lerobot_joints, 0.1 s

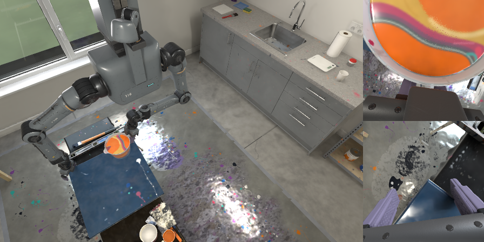R joints -23 68 -68 73 -6 -14 39, -74 -592 107, -18 -17 -97, -69 72 0, 94. L joints 4 13 -92 112 3 -79 8, 63 -141 308, 5 -34 -94, -99 -15 0, 24. Torso joints 713. Base. Camera 888 -276 1535, -50 33 -80, 57 82 -1
{"right_j1.pos": -23.3, "right_j2.pos": 68.2, "right_j3.pos": -68.2, "right_j4.pos": 73.1, "right_j5.pos": -5.9, "right_j6.pos": -14.0, "right_j7.pos": 39.2, "right_grip.pos": 100, "left_j1.pos": 3.8, "left_j2.pos": 12.9, "left_j3.pos": -91.9, "left_j4.pos": 111.9, "left_j5.pos": 3.0, "left_j6.pos": -79.0, "left_j7.pos": 8.1, "left_grip.pos": 26, "t1.pos": 712.7, "forward.pos": 0.0, "left.pos": 0.0, "turn_left.pos": 0.0}

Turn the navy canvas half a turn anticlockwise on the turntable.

{"right_j1.pos": -20.4, "right_j2.pos": 68.5, "right_j3.pos": -68.5, "right_j4.pos": 70.6, "right_j5.pos": -7.4, "right_j6.pos": -12.5, "right_j7.pos": 33.8, "right_grip.pos": 100, "left_j1.pos": 3.9, "left_j2.pos": 13.8, "left_j3.pos": -92.0, "left_j4.pos": 112.9, "left_j5.pos": 3.0, "left_j6.pos": -77.2, "left_j7.pos": 8.2, "left_grip.pos": 2, "t1.pos": 713.2, "forward.pos": -0.2, "left.pos": 0.0, "turn_left.pos": 0.0}
